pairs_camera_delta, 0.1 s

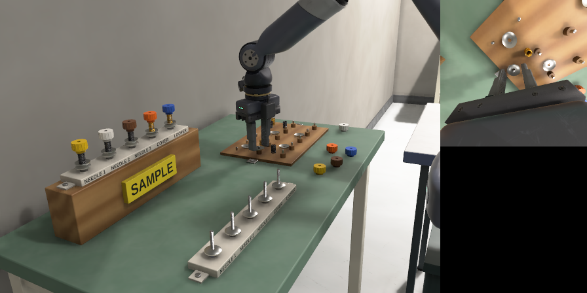R 99 -7 1086, 5 94 35, 77 -26 58, 35. Base. Camera 410, -5 -94 -35

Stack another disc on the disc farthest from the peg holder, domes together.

position x=+0 y=+5 z=+2 | base forward=+0 left=+0 turn_left=+0.0
